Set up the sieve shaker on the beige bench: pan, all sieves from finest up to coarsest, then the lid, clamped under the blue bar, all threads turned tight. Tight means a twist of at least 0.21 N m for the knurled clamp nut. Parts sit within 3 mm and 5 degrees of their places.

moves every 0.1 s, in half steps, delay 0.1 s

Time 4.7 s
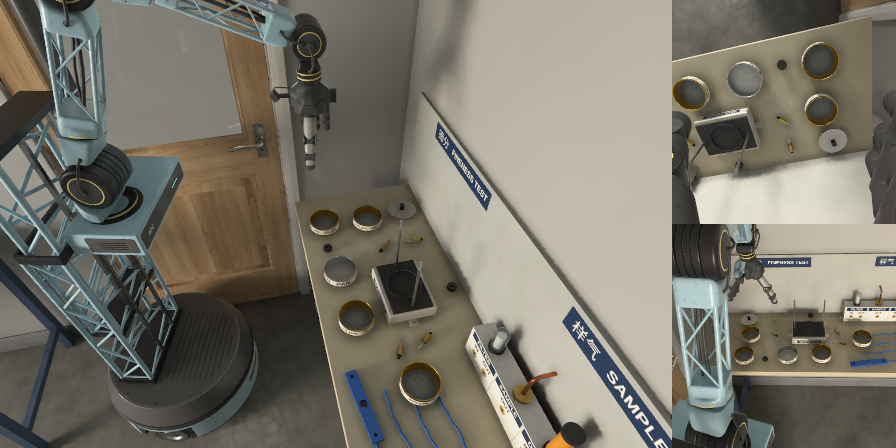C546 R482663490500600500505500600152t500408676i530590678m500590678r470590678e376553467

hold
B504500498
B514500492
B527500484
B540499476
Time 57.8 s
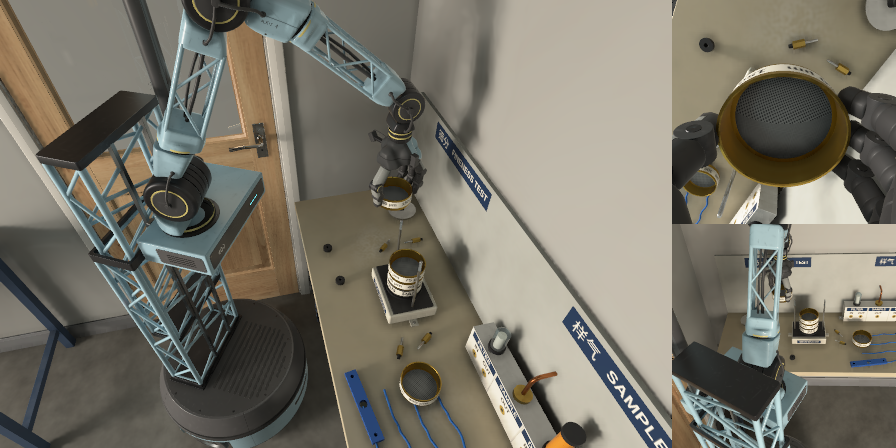C546 R539693472500600501577499564097t500438676i530552678m500559678r470550678e447557452

R532488395499494502500
R529510398500496500500
R526532406498496499500
R520560426498496499500
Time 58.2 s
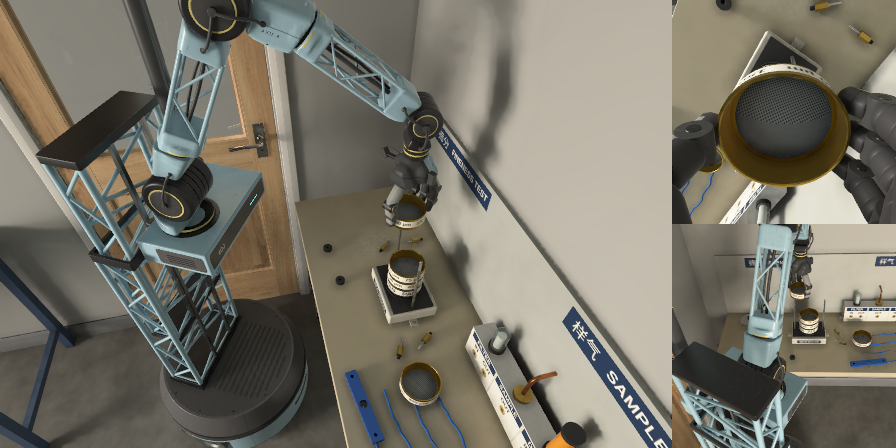C546 R546694448500600501574500568097t500438676i530552678m500559678r470550678e451560443

R514584450498496499500e553530481
R507600472e557534489
R502602491498498499500
R499590502
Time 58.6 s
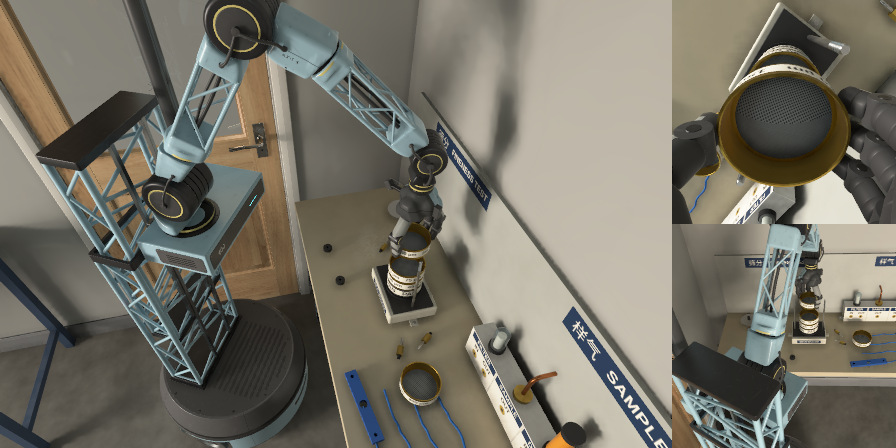C546 R548711440500600500572500569097t500438676i530552678m500559678r470550678e460565440

R499572502
R499540502
R499514502
hold
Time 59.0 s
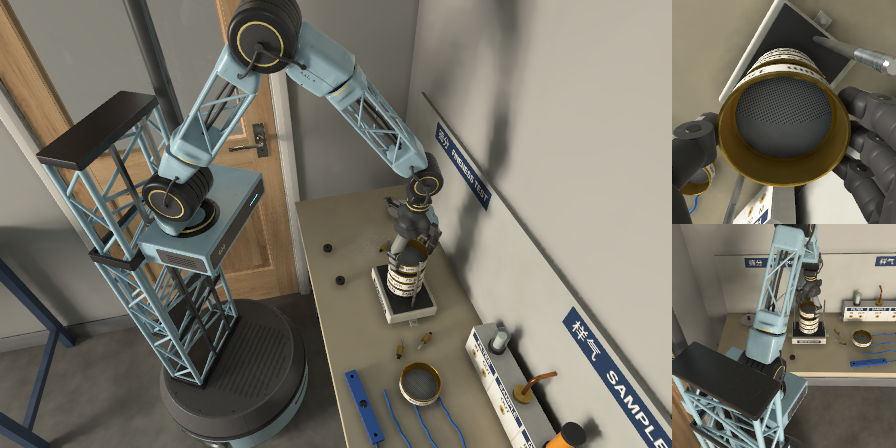C546 R548724441500600500572500569097t500438676i530552678m500559678r470550678e468571439

hold
R500504500
R497510500500500497500
R497512500
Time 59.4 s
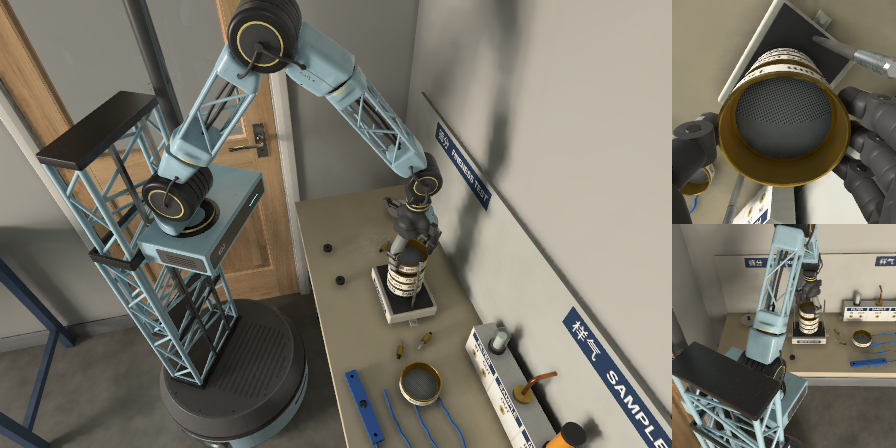C546 R548724441500600500572500569097t500438676i530552678m500559678r470550678e468571439

R497512500
R500510500
R500510500
R500508500
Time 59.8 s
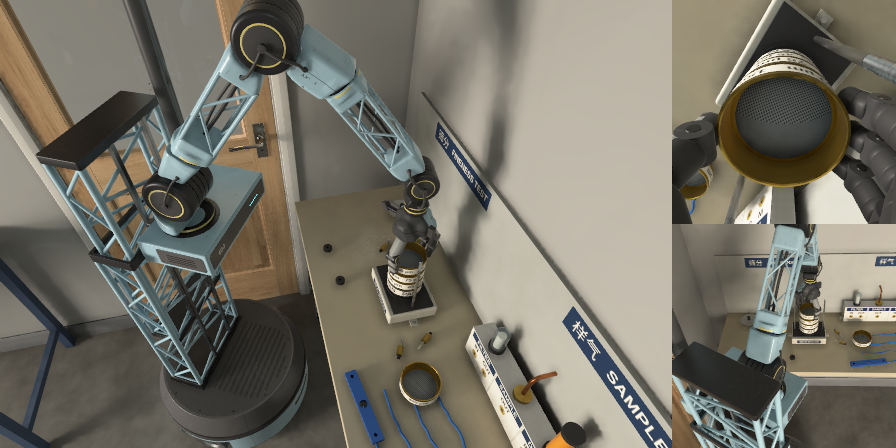C546 R548727441501600500572499569097t500438676i530552678m500559678r470550678e470572439

R500506500
R500504500
hold
hold
R500500500
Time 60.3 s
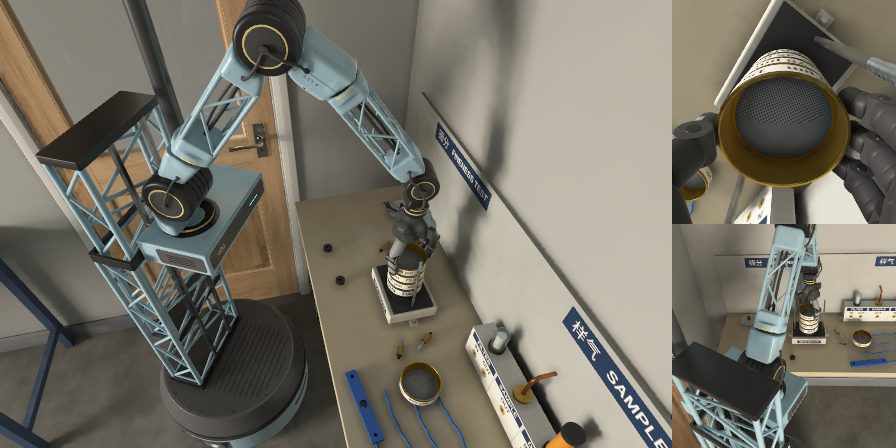C546 R548728441501600499572500569097t500438676i530552678m500559678r470550678e470572439

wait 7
Rt500519499i500490499m500487500r500489499
Rt500506500i500497500m500496500r500497500
Rt500499500i500501500m500501500r500501500
hold
Ri500501500m500501500r500501500
Rt500499500i500501500m500501500r500501500
Rt500497500i500504500m500503500r500504500
Rt500494500i500511500m500507500r500510500
Rt500491500i500515500m500510500r500516500
Rt500490500i500514500m500510500r500516500
